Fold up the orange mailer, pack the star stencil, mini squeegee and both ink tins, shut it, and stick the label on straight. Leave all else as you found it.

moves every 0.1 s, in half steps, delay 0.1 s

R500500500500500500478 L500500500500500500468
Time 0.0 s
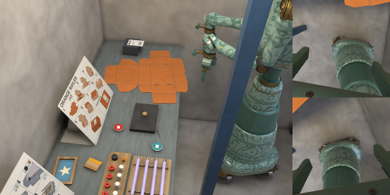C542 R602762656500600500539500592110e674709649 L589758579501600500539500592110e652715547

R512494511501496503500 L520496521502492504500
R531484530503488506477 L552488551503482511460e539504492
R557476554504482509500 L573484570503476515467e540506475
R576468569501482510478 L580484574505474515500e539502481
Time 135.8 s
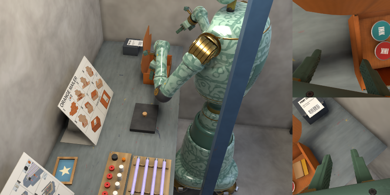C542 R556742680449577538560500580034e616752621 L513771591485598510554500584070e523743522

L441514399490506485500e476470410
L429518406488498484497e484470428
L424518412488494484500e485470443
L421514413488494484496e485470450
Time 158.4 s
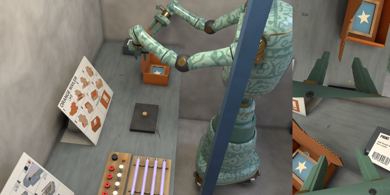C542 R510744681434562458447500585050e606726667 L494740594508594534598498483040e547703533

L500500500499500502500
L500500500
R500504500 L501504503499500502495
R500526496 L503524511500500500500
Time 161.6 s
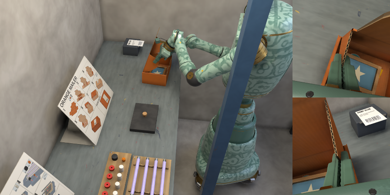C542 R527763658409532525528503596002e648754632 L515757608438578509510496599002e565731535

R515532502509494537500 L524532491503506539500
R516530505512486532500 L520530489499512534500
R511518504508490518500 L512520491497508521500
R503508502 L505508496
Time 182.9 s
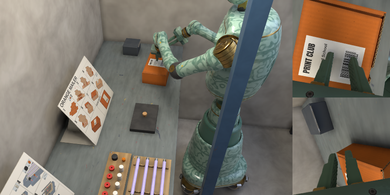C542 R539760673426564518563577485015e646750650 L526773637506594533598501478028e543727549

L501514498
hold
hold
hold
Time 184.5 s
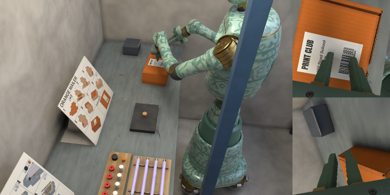C542 R539760675426564518563577485015e646750651 L526769634507594533598501478028e542728547

L487440446498500499533
L487446439
L488452437498500499517
L491462448
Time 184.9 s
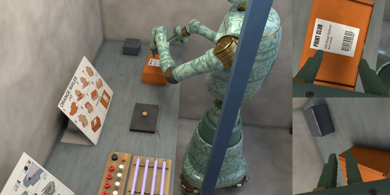C542 R539760675425564518562577485015e646749651 L523755623507594534598501478062e536727538

L493472464
L497484482
hold
hold
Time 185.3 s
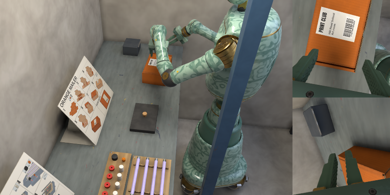C542 R539760675426564518562577485015e646749651 L521749615507594533598500478079e532725531

L500500500
hold
hold
hold
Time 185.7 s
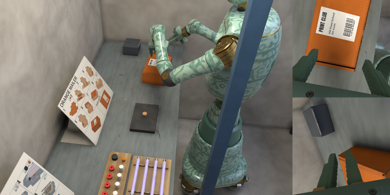C542 R539760675426564518562577485015e646749651 L521749615507594533598500478079e532725531

hold
hold
hold
hold
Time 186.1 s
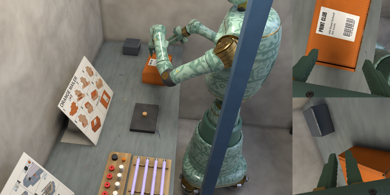C542 R539760675426564518562577485015e646749651 L521749615507594533598500478079e532725531

done
